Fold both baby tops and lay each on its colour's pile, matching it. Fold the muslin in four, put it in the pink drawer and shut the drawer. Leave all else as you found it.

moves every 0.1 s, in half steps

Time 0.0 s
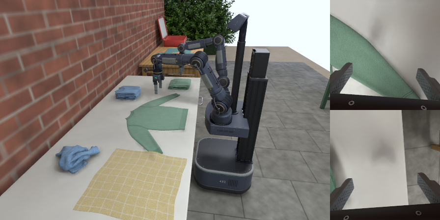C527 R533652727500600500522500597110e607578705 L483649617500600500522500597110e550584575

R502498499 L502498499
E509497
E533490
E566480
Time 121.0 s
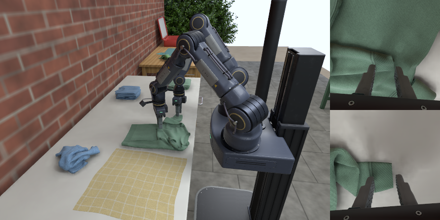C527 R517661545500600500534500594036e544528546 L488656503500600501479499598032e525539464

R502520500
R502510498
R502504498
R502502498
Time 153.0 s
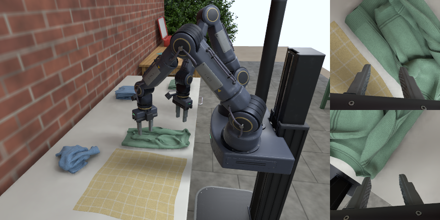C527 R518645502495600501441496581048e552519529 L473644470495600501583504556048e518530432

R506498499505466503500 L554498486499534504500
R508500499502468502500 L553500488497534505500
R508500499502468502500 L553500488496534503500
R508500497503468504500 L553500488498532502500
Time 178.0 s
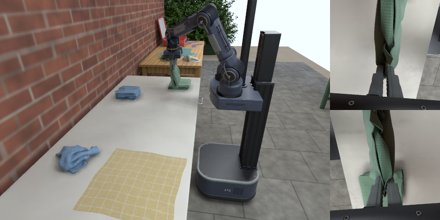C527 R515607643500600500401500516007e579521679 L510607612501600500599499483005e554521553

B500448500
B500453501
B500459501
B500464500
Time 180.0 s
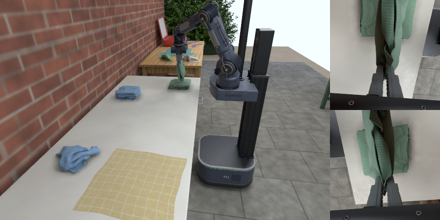C527 R528609680500600500401500516007e592518713 L523608649500600500599500483005e561520587

R533508523 L532510521
R533508523500502500500 L532510521
R530510521 L532508521500500502500
R530510521 L532510521
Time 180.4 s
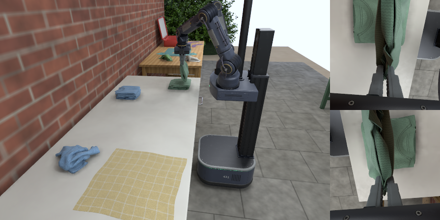C527 R534611685500600500401500517007e598517715 L529611653500600500599500483005e562520590

R532512521 L532512521
R532514521 L530514521
R530516519 L530516519
R525520516 L525522516
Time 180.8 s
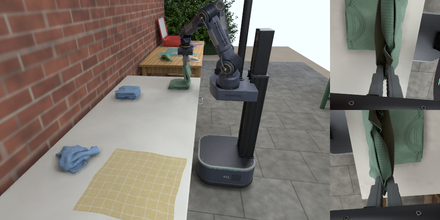C527 R540614689500600500401500517007e603516716 L536614658500600500599500483005e562520593

R518524511500500498500 L518526511500500498500
R511528506499500496500 L511528504499500494500
R506528501499500494500 L506526499499500492500
R504522499501500494500 L502522498499500494500
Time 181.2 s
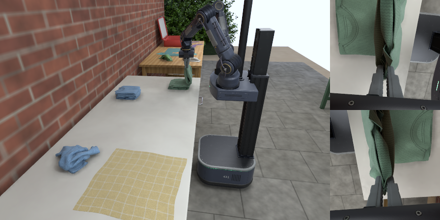C527 R543619691502600499402502517007e601517717 L538619660503600499598497483005e559522597

R502514498499500496500 L502514498
R500506498500500498500 L502506498
L502502498500500500500
hold
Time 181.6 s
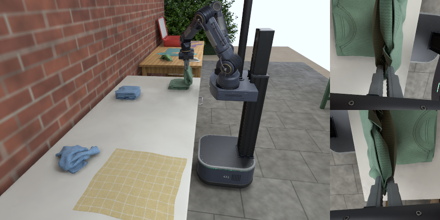C527 R543622691505600499402505517007e598518717 L538622660505600499598495483005e558523598

hold
R496500501499500496500 L496500501499500496500
R490502500499500492500 L488502502498500490500
R480506502498500486500 L478506502497500484500
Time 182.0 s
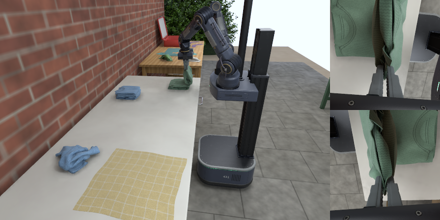C527 R542623691507600499402507517007e596519717 L537623660507600499598493483005e556524598

R476508502497500482500 L476508500497498482500
R474510503496500480500 L474510503496498480500
R476512504497500482500 L476512502497500482500
R476514504497500482500 L476514502497500482500
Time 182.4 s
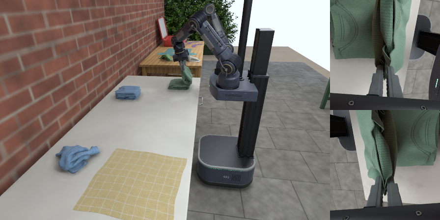C527 R536625692522598496404522517007e584523717 L531625661522597496596478484005e548530601

R478514504497500482500 L478516504497500482500
R478518504497500482500 L476518504497500482500
R478520504497500484500 L478518502497500484500
R480520502497500484500 L480520502497500484500
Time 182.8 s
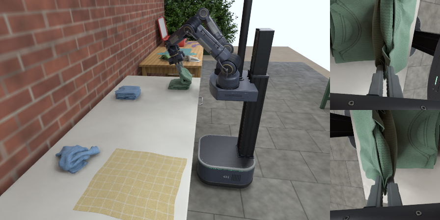C527 R531628693532594494407533516007e573530717 L526628662533594494593466484005e541538604

R480520502499500482500 L480522502497500482500
R480520504499500482500 L482520503497500482500
R482522503497500484500 L482522501497500484500
R482522503497500484500 L482522501497500484500
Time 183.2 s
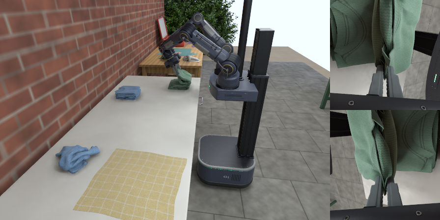C527 R526633694544589492412545515007e563539717 L522633662545589492588455485005e534548608

R482522501497498484500 L482524501497500484500
R482524501497500484500 L484524503497500484500
R486524502497500484500 L486524502497500484500
R486524502497500484500 L486524502497500484500
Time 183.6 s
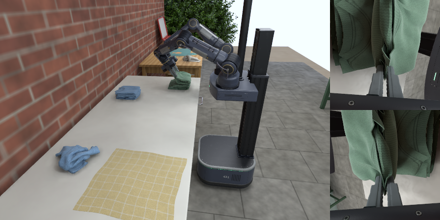C527 R522639695556582490419557514007e554548716 L517639663556582490581443486005e529559613

R486524501498500486500 L486526501497500484500
R488526500498500486500 L488526500497500484500
R490528502498500486500 L490526500498500486500
R492526501499500486500 L492526499498500488500
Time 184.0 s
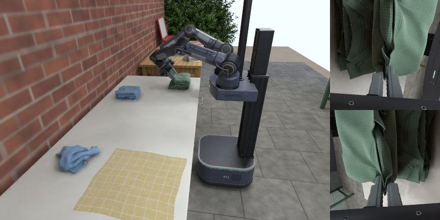C527 R519645695564576489425565512007e547559714 L514645664565575489574434487005e526571617

R494522501500500488500 L494524499498500488500
R496516499499500492500 L496516501499500492500
R498510500499500494500 L498510500499500494500
R502506500
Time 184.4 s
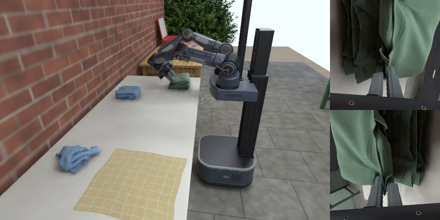C527 R517648695569571488430570512007e543566712 L512649664570571488570429488005e525580620

L504502497
hold
hold
L502500498
R502500498500500500520 L504498497500500500521
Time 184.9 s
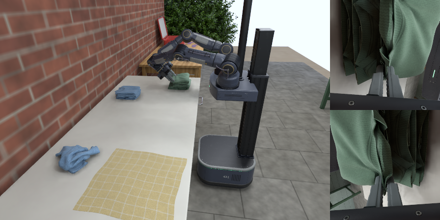C527 R517649695570571488430571512007e543567712 L512649664570570488569429488005e525581621

R504496497 L506496497
R506492499 L505492495498500500500
R508490499 L506490497
R502494500 L502494498498500502500
